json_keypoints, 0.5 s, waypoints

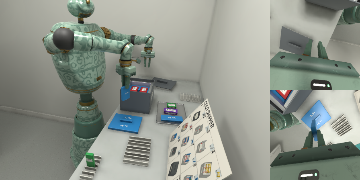R 458 -173 1118, 0 -1 -100, 96 -29 0, 15. L 401 328 1091, -1 0 -100, -98 -19 1, 21. Base. Camera 848 -916 1498, -37 82 -44, 91 41 2
{"right": {"points": [458.6, -172.0, 1237.8, 441.1, -167.6, 1117.9, 474.9, -178.0, 1117.8]}, "left": {"points": [402.6, 328.1, 1210.8, 381.1, 324.0, 1091.0, 421.0, 331.6, 1090.5]}, "base": [0.0, 0.0, 0.000]}

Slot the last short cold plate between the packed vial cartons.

{"right": {"points": [445.6, 11.4, 1253.8, 429.9, 8.7, 1133.8, 461.0, 14.0, 1133.8]}, "left": {"points": [402.4, 328.1, 1210.9, 381.0, 323.9, 1091.1, 420.8, 331.4, 1090.6]}}
